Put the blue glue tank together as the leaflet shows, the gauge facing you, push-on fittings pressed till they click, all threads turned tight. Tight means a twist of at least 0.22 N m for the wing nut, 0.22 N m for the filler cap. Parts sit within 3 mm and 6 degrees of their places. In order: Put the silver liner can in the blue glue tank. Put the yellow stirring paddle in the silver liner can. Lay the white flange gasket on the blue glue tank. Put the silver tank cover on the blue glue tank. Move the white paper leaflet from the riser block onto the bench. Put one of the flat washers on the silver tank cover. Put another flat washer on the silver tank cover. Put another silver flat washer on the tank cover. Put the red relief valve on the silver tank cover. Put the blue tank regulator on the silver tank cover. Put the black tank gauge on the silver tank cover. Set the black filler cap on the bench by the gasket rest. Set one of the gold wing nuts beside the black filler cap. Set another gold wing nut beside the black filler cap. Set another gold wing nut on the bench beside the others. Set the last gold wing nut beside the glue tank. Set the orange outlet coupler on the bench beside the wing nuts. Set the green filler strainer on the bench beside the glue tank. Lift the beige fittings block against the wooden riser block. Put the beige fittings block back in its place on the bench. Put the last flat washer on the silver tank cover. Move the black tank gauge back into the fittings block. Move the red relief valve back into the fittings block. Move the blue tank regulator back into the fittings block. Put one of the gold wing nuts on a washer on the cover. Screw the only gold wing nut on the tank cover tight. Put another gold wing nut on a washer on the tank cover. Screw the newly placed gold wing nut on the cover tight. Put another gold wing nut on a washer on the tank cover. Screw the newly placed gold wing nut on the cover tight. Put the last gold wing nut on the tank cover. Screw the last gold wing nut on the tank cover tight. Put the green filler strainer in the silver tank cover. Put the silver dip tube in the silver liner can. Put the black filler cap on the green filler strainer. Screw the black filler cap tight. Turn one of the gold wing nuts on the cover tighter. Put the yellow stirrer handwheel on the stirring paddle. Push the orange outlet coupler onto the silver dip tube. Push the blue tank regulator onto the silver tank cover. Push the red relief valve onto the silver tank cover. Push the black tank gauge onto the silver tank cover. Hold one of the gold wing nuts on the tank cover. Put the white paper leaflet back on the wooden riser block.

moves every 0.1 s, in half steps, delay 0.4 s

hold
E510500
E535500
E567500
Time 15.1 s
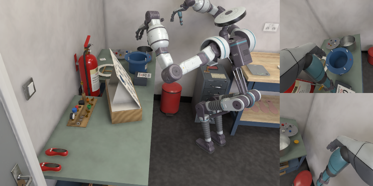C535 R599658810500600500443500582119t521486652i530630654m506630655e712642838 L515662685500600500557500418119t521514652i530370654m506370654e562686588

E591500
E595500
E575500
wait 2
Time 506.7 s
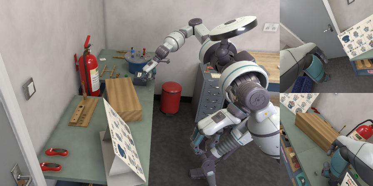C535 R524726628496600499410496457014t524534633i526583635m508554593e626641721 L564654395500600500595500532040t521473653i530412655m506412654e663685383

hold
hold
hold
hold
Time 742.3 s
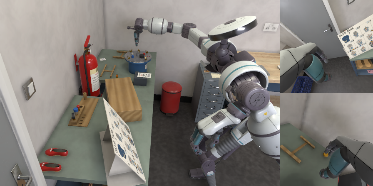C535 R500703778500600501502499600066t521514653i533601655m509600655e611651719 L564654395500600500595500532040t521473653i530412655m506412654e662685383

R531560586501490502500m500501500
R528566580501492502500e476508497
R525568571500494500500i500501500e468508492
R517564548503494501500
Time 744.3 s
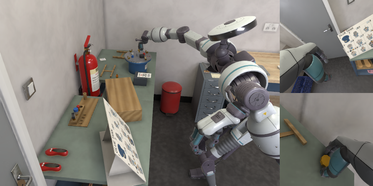C535 R513745816500600500483500599060t521518653i533598655m509598654e602659716 L564654395500600500595500532040t521473653i530412655m506412654e662685383

Rt500505500i500495500m500495500
Rt500504500i500495500m500495500
Rt500504500i500495500m500495500
Rt500504500i500495500m500495500
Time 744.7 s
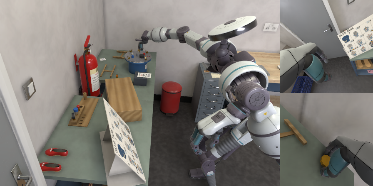C535 R513744815500600500483500599057t521519653i533596655m509597654e602659716 L564654395500600500595500532040t521473653i530412655m506412654e662685383

Rt500504500i500495500m500495500
Rt500499500i500501500m500495500
Rt500504499i500499499m500499499
Rt501511498i500496499m500497499
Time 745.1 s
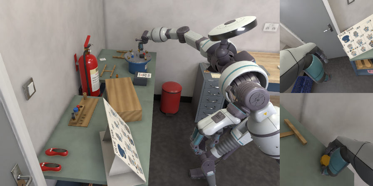C535 R513744815500600500483500599044t522525653i533589655m509589654e602659716 L564654395500600500595500532040t521473653i530412655m506412654e662685383

Rt501519496i499492498m500495497
Ri499492499m500493498
Rt501517497i499490499m500492498
hold
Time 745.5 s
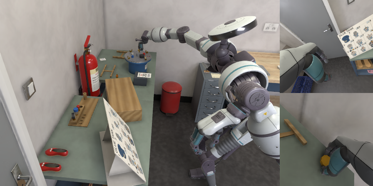C535 R513744815500600500483500599043t522525653i534588654m509587654e602659716 L564654395500600500595500532040t521473653i530412655m506412654e662685383

Ri499490498
hold
R500496500
R500474500
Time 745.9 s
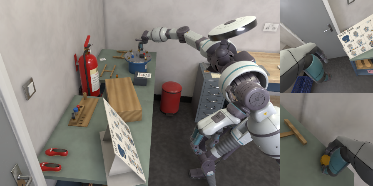C535 R513744815500600500483500599040t522527653i534588655m509587654e602659716 L564654395500600500595500532040t521473653i530412655m506412654e662685383

R500448496
R500426475500496500500
R497420449500492500500
R495422428500488500500
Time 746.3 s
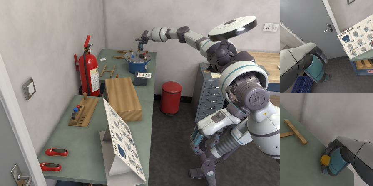C535 R513744815500600500483500599040t521527653i534587655m509587654e602659716 L564654395500600500595500532040t521473653i530412655m506412654e662685383

R492428415500488500500
R491434409498484501500
R489436406497482499500
R489436406497480499500
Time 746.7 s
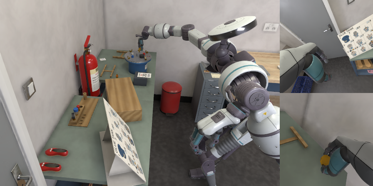C535 R512731811500600500481500598040t521527653i534587655m509587654e611654719 L564654395500600500595500532040t521473653i530412655m506412654e662685383

R490436403497478499500
R491436405497474499500e540498503
R491436405497472499500e533502502
R491438405497472499500e527504503
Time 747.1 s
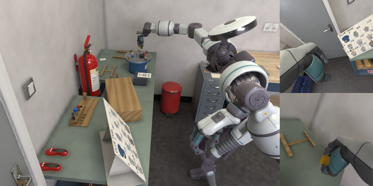C535 R510715790500600501469499595040t521527653i534587655m509587654e625651721 L564654395500600500595500532040t521473653i530412655m506412654e662685383

R488440404497472499500
R490442403499474498500
R489444401499476498500
R489446397497478499500
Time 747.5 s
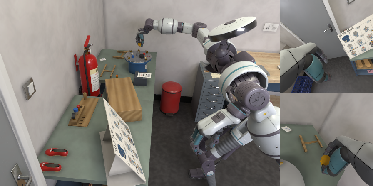C535 R509702771499600501452499588040t521527653i534587655m509587654e634650721 L564654395500600500595500532040t521473653i530412655m506412654e662685383

R488452395497480499500
R489460392497482499500
R489472392497484499500e485502501
R489498401497488499500e487506501
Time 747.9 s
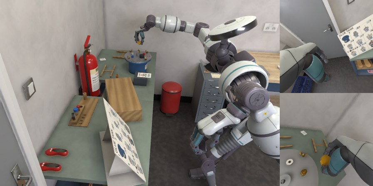C535 R507690751500600501438499578040t521527653i534587655m509587654e639650721 L564654395500600500595500532040t521473653i530412655m506412654e662685383

R488520415497490499500
R493544445499492498500
R496552472
R501538493497498499500
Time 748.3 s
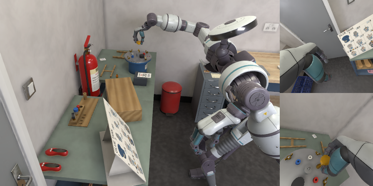C535 R505683732499600501430499571040t521527653i534587655m509587654e638649721 L564654395500600500595500532040t521473653i530412655m506412654e662685383

hold
R500500500
hold
hold
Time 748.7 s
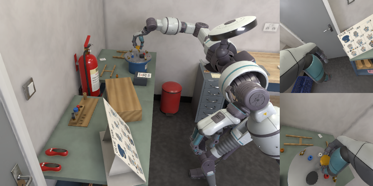C535 R504691720500600501426499567040t521527653i534587655m509587654e637650721 L564654395500600500595500532040t521473653i530412655m506412654e662685383

hold
R500502500
R500506500
R500508500
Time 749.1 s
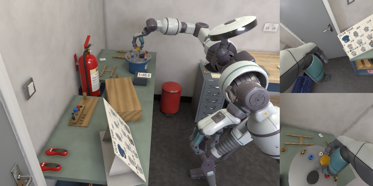C535 R504692720500600500426500567040t521527653i534587655m509587654e638650721 L564654395500600500595500532040t521473653i530412655m506412654e662685383

R500508500
R500508500
R499508503t502518497
R500508504
R498508505
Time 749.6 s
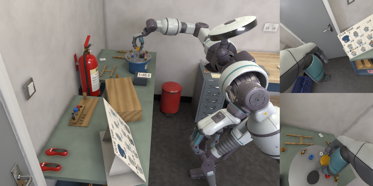C535 R504692720500600500426500567040t521527653i534587655m509587654e638650721 L564654395500600500595500532040t521473653i530412655m506412654e662685383

R499508503
R498506501
R500504500
hold
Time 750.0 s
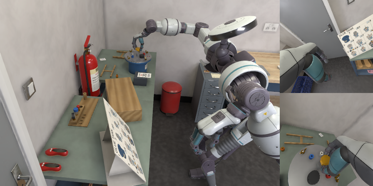C535 R504694720500600500426500567040t522527653i534587655m509587654e638650721 L564654395500600500595500532040t521473653i530412655m506412654e662685383

hold
hold
R500502500t503527493i498486497m499488496
R500508500t504534489i498483495m499485494
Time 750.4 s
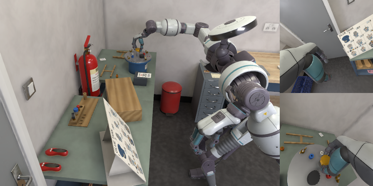C535 R503695721500600500426500567040t522527653i534587655m509587654e638650721 L564654395500600500595500532040t521473653i530412655m506412654e662685383

R500514500m499484494
R500514500t504536489i498480495m499483494
R500516500
R499520503
R499522503
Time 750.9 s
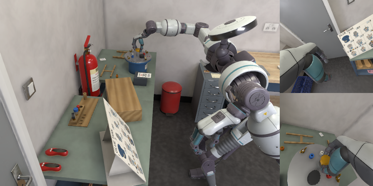C535 R504696721500600500426500567039t522528653i534587655m509586654e638650721 L564654395500600500595500532040t521473653i530412655m506412654e662685383

R499524503
hold
hold
R499528503t503540487i498479495m500482494
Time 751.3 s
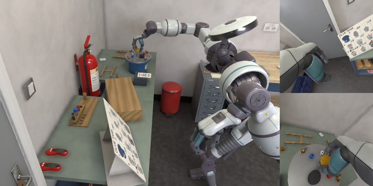C535 R504697720499600500426499567038t522528653i534587654m509586654e638650721 L565654395500600500595500532040t521473653i530412655m506412654e662685383

R499534503t503541486i498479494m499481493
R499538503
R497540504i497479494m499481493
R497542504
R497544504
R497546504
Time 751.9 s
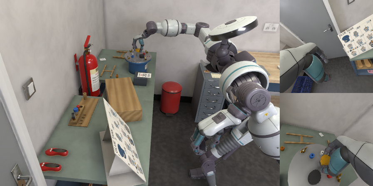C535 R504697720499600500426499567038t522528653i534586655m509585654e638650721 L565655394500600500595500532040t521473653i530412655m506412654e662685383

R497548504
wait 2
R497522504
R497502504t503532491i498484496m500486495
R497500504t501511498i499494499m500495499
Rt500500499i500501500m499500500
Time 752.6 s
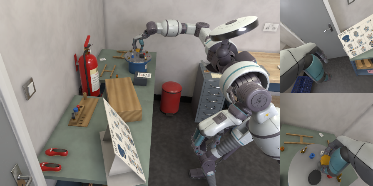C535 R504697720498600500426498567038t521528653i534586654m508585653e638649721 L565655394500600500595500532040t521473653i530412655m506412654e662685383

R500500500t500500499m500501500
Ri500501500
Rt500501500i500501500m500501500
Rt500499501i500503500m500503500
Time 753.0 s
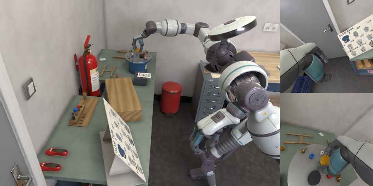C535 R503697721500600500426500567039t521526653i533586654m509585654e638649721 L564654395500600500595500532040t521473653i530412655m506412654e662685383

Rt500495501i500507500m500508500
Rt500495500i500507500
Rt500497500i500504500
hold
Rt500501500
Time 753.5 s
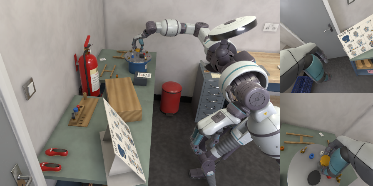C535 R503697721500600500426500567043t521524653i534588654m508587654e638649721 L564654395500600500595500532040t521473653i530412655m506412654e662685383

R500496500
R499476498
R495454496500498500500t500502500i500499500m501499500
R481448486500496500500t500506500i500495500m501496500
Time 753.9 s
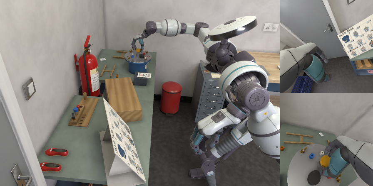C535 R503697721500600500426500567055t521520653i534595654m508595654e638649721 L564654395500600500595500532040t521473653i530412655m506412654e662685383

R466462471500494500500t500509500i500492500m500492500
R444490453500490500500t500511500i500489500m500490500
R430516443501486497500t500502500i500499500m500499500
R424540437501482497500t501514497i499493498m500494498
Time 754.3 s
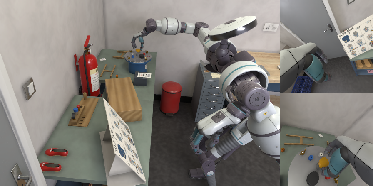C535 R503692720500600500426500567054t521521653i534595654m509595654e637649721 L564654395500600500595500532040t521473653i530412655m506412654e662685383

R424552437500480500500t500499500i500498500m500499500
R428558439500476500500t500502501m500497501
R432560442500474500500i500499501m500498501
R434564443498472501500t501512498i499495499m500495499
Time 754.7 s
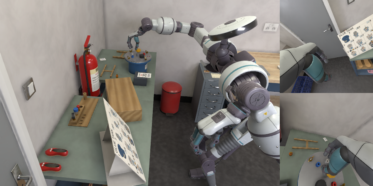C535 R491690710501600500420501560037t521530653i534586654m509587654e626649721 L564654395500600500595500532040t521473653i530412655m506412654e662685383

R434568443498472501500t500501500i500499500m500499500e440508487
R435572444500476500500m500500501e439508484
R438572445500480500500m500501501e438508482
R445580450498484501500e444518481
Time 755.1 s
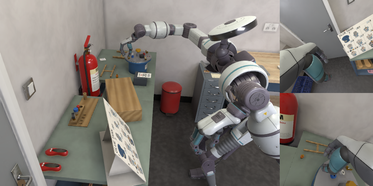C535 R476701698502600500411501546030t521533654i533583654m509583654e612651719 L564654395500600500595500532040t521473653i530412655m506412654e662685383

R454580461499486503500e451522481
R470574475499490503500e468518488
R487560489501494502500
R499532498
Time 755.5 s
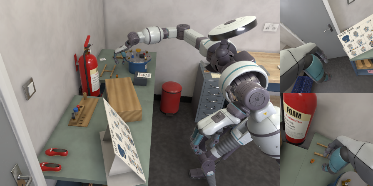C535 R465714688503600500405502532027t521535653i533582654m509583655e599652716 L564654395500600500595500532040t521473653i530412655m506412654e662685383

hold
R502502499498500501500
R500502500
hold
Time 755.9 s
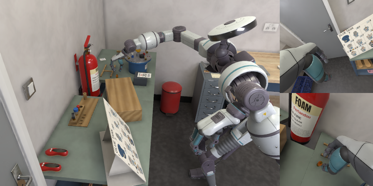C535 R458729682502600500403502525028t521534653i534582654m509582655e591656713 L564655395500600500595500532040t521473653i530412655m506412654e662685383

R500502500
R499518498
R496536497499498503500
R496548497
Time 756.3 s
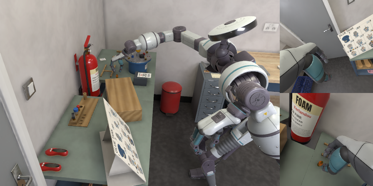C535 R458730682502600500403502525028t521534653i534582654m509582655e591657713 L564654395500600500595500532040t521473653i530412655m506412654e662685383

R497548499501500502500
R498542501
R500532500
R500518500
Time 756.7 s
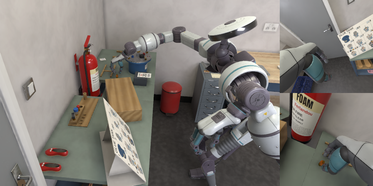C535 R458733681501600500403501524028t521534653i534582654m509582655e591657712 L564654395500600500595500532040t521473653i530412655m506412654e662685383

R500506500
hold
Rt500503500i500499500m500498500
Rt500506500i500496500m500495500
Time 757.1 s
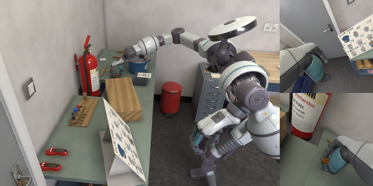C535 R457742681501600500403501524028t521534653i534582654m509582655e589660712 L564654395500600500595500532040t521473653i530412655m506412654e662685383

Rm500495500
Rt500505500i500496500m500495500
Rt500505500i500495500m500495500
Rt500505500m500495500
Rt500501500i500498500m500495500
